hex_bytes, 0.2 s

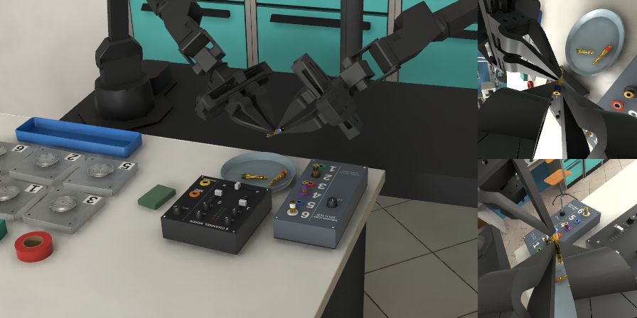R 20 601 1181, 61 58 -55, -72 11 -68, 5. L 45 589 1159, -77 63 12, 60 77 -21, 8. Camera 1623, -2 49 87, 100 5 0

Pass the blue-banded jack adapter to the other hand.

8008008007FF800808B348077FF809800800800FFF
